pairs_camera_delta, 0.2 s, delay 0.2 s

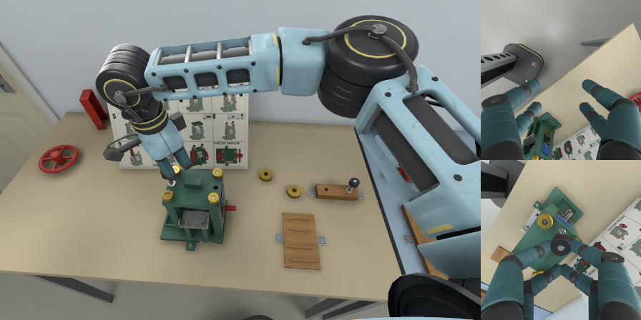R -140 15 507, 6 58 81, -61 -62 49, 17, tips 18 -16 130, 19 17 130, -19 5 126, -19 -5 126. L -460 157 333, 1 63 78, -72 -54 44, 56, tips 19 36 131, 19 -36 131, -19 -36 131, -19 36 131. Base. Camera 1487, 0 -62 -78

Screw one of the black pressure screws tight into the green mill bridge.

R: position x=+1 y=+14 z=-14 rotation rx=-0.5 ry=+40.0 rz=+49.7 grip=-14 thumb thumb_x=+0 thumb_y=+34 thumb_z=-21 index index_x=+0 index_y=-47 index_z=-38 middle middle_x=+0 middle_y=-33 middle_z=-29 ring ring_x=+0 ring_y=+33 ring_z=-29 | L: position x=+0 y=+0 z=+0 grip=+1 thumb thumb_x=+0 thumb_y=+0 thumb_z=+0 index index_x=+0 index_y=+0 index_z=+0 middle middle_x=+0 middle_y=+0 middle_z=+0 ring ring_x=+0 ring_y=+1 ring_z=+0 | base forward=+0 left=+0 turn_left=+0.0
